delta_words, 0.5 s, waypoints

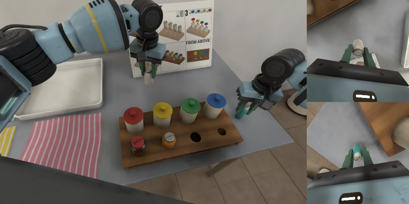R 341 445 308, 0 100 -1, -98 0 20, 26. L -18 365 426, 0 100 2, -93 0 37, 33. Base. Head 12 52. Camera 490, 0 79 62, 100 0 0

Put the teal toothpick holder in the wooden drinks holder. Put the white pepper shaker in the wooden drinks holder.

R right 0 close 4 L right 29 up 60 near 41 cw 1 close 4 B500500500 E500500
